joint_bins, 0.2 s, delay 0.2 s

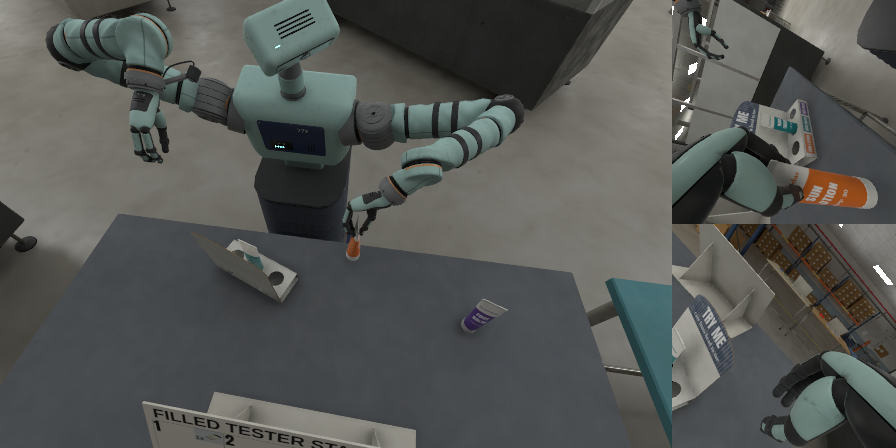R joints 153 93 -86 131 134 -105 104, 392 -200 302, 14 0 -99, 99 0 14, 21, tips 12 23 105, 18 57 106, 3 56 105. L joints 87 109 -58 133 140 -50 -33, 416 215 151, 35 -7 -93, -13 98 -12, 5, tips 13 -30 104, 17 -47 105, 3 -47 105. Torso joints 168. Base. Camera 813 207 735, -57 -6 -82, -14 99 3

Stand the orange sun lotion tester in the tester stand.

128 128 128 128 128 128 128 67 128 128 128 128 128 128 128 128 128 157 113 135 118 122 98 184 0 128 128 128 128 128 128 128 128 128 128 128 128 128
